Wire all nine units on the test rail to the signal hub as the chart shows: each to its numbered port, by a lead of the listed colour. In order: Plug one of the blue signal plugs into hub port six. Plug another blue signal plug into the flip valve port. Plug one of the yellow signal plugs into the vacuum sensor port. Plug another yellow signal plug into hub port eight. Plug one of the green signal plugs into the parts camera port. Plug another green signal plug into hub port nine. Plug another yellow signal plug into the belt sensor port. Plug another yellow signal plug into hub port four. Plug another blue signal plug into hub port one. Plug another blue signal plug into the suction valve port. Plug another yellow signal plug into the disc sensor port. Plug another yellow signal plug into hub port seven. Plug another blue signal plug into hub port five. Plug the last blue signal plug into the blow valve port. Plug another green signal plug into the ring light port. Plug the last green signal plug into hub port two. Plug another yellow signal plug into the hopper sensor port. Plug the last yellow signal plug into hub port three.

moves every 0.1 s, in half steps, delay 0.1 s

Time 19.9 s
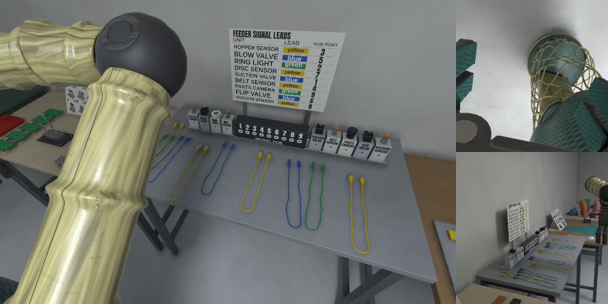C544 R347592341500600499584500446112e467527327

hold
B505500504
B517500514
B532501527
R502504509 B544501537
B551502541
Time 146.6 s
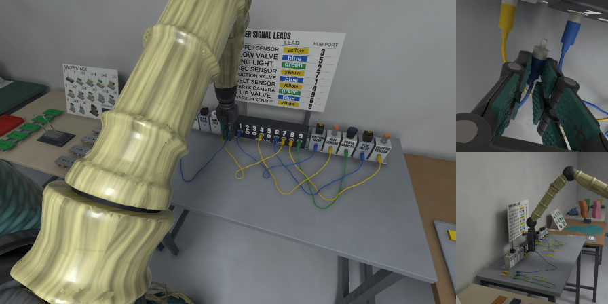C544 R492657440500600500592500461014e498506363

R606500475e567506467
R605500473499498499500e564508464
R601500475500496497500
R593506476
R566522481500498500500
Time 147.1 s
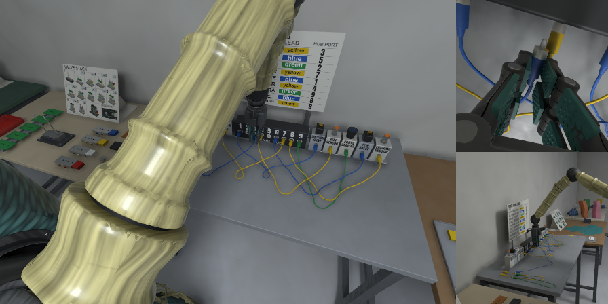C544 R520658433500600500593500464014e516508354

R536532489
R513524496
hold
R497498500
hold
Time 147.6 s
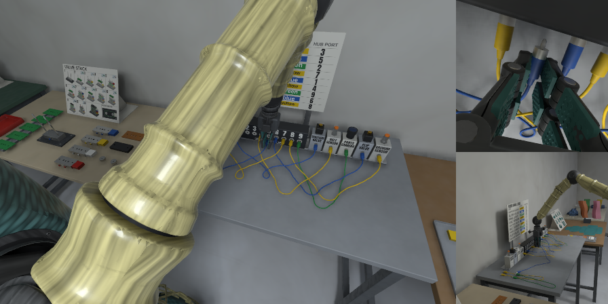C544 R530663430500600500593500464014e522513352

hold
hold
hold
hold
hold
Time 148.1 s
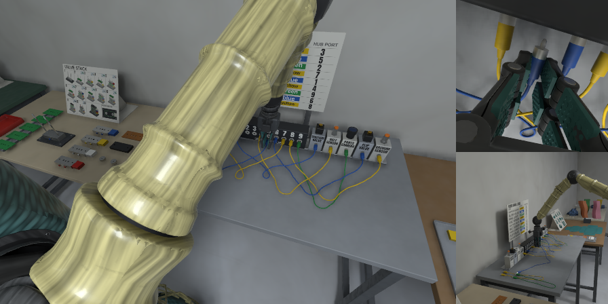C544 R530663430500600500593500464014e522513352

R501500504
R502500509
R502500511
R501498513
R501498510
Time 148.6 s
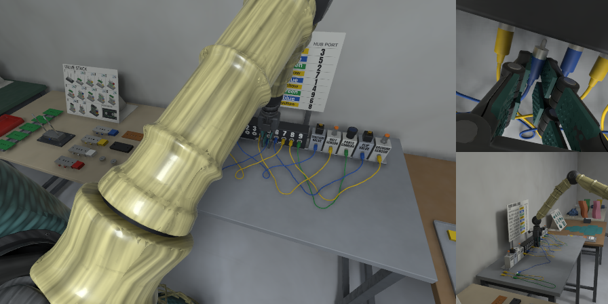C544 R531663431500600500593500464014e522514353

R501500510
R502500511
R505500512
R506500513
R506500513
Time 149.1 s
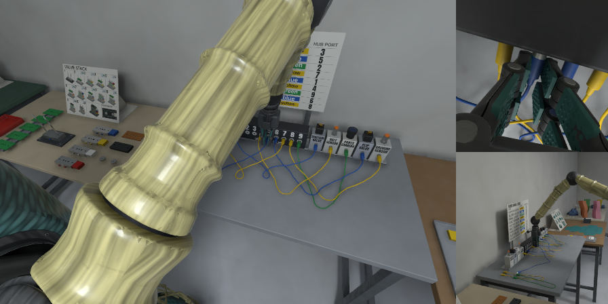C544 R531663434500600500594500465014e522516354

R506500513
R508500515
R505500509
R503500500
R501500499
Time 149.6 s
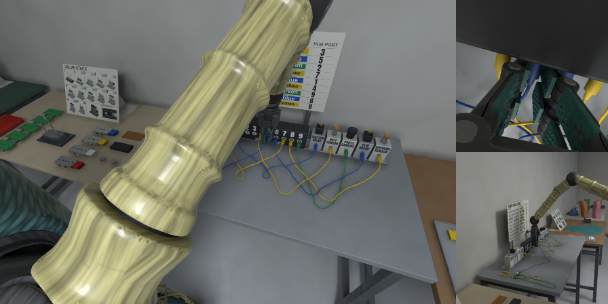C544 R531663435499600499594500465014e522517354

hold
hold
R501500499500500500514
R501500499500500500508
R500500500
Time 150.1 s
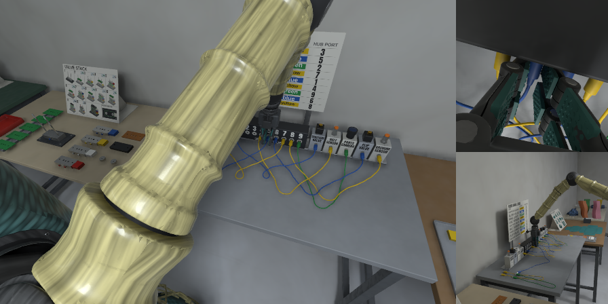C544 R532663435500600500594500465023e522516354

hold
R497492500
R493468493
R482450489500496500520
R449452497500484500500e484462488
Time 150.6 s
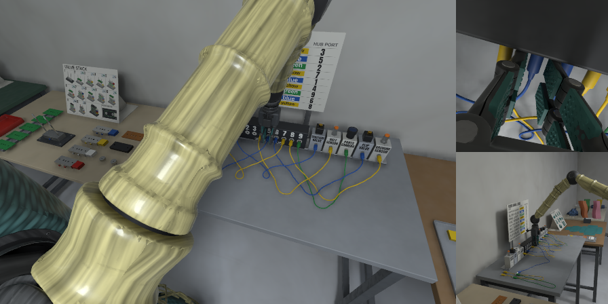C544 R531659434500600500594500465023e522514353

R419466511499474499500e471474504
R404486521499468499500
R399496528500466500500
R401502527500468500500
R401500527500468500500
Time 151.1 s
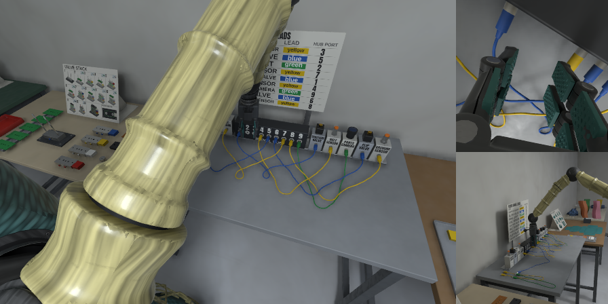C544 R508653439500600500600500491042e513507355

R401498527500468500500
R401498527500468500500e465508526
R401500527501468501500
R402500526501468501500
R402500526499468501500
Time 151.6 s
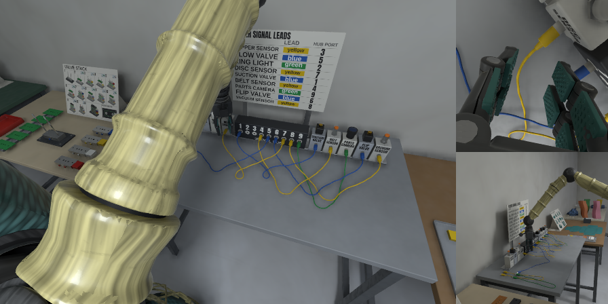C544 R481653446500600500598500521042e502509363

R401500527500468500500
R401500527500468500500
R401500527500468500500e459522526
R402500526501468501500
R404500527501468501500
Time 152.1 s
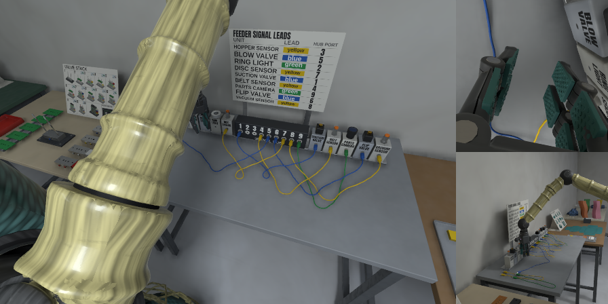C544 R454653454500600500587500550042e489513370

R404500527500468500500
R407500524500470500500
R424500520501476501500
R445498514501482501500
R474500507500490500500
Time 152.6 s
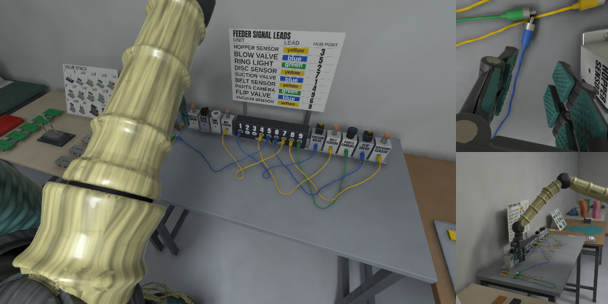C544 R431653460500600500571500571042e476519377

hold
hold
hold
R496530493501506501479e503516506
R496562487501510501500e495532512
R498580489500508500500e489544518
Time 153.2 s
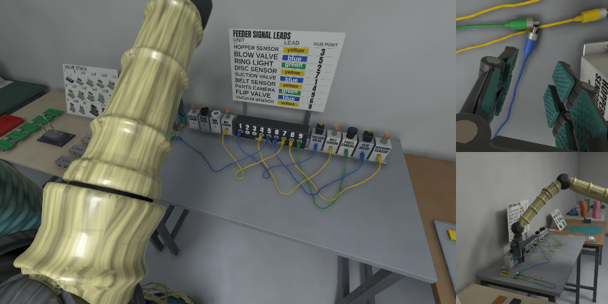C544 R428655460500600500570500572040e474522378

R499578496e488548519
R499562499500502500500e491542516
R499542499e494530511
R501520499e496514504
Re499504501
